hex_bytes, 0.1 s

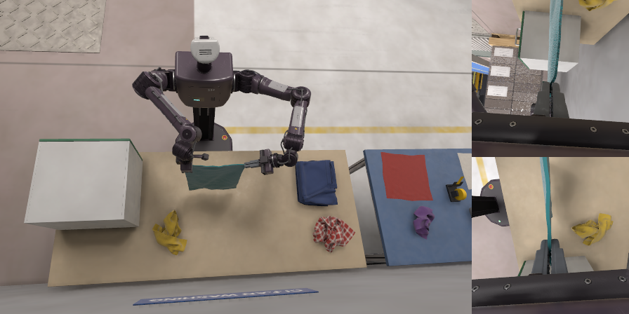R -80 1314 409, 9 100 0, 4 0 -100, 3. L 192 1304 420, -88 47 -4, 4 0 -100, 2. Base. Camera 2686, 10 94 33, 99 -10 0

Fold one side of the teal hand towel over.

7FB802801800800800FED7FE803804800800800FF482E89A800
